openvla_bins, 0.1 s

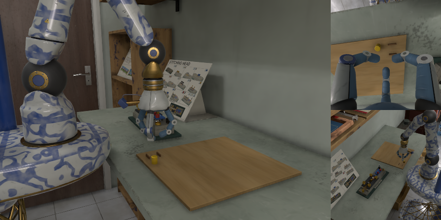R -33 84 795, 1 97 24, 19 -24 95, 30, tips 0 -23 133, 20 12 133, -19 12 132. Base. Camera 351, -1 -97 -24

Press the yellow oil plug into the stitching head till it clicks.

127 133 125 128 131 128 54 128 128 128 128 128 128 128 128 128 128 128 128
